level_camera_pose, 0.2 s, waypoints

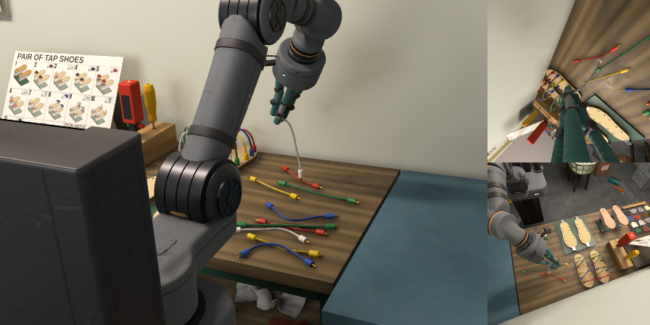R 56 428 1297, -24 82 52, 69 52 -49, 13. Base. Camera 598, -2 39 92, 100 6 0
R514607574476582552569552451013 B500500500

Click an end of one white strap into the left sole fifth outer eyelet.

R503603569482588544579540454000
